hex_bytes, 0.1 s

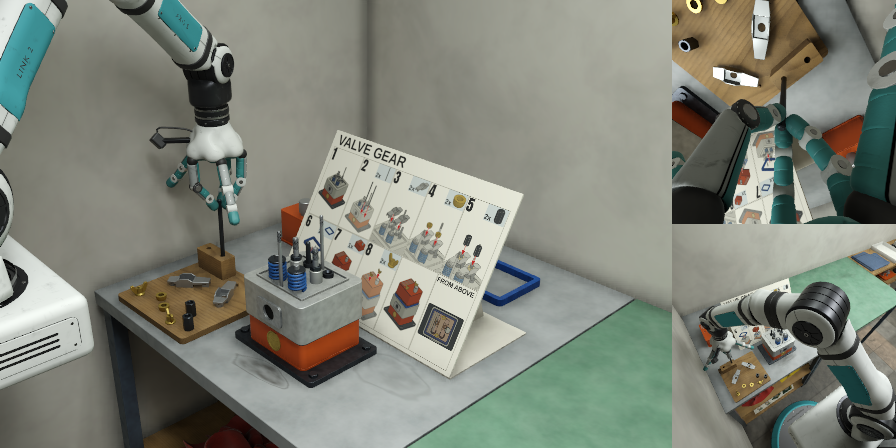R -219 593 1382, 0 100 0, 78 0 62, 4, tips 0 -11 147, 111 -36 131, 5 7 147, -6 8 147, -111 -36 131. Base. Camera 755, -1 42 91, 100 1 0

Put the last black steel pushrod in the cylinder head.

80A8027D1800800800FFF8008177FB7D680E81D80080080080080080082A80E81D800800800
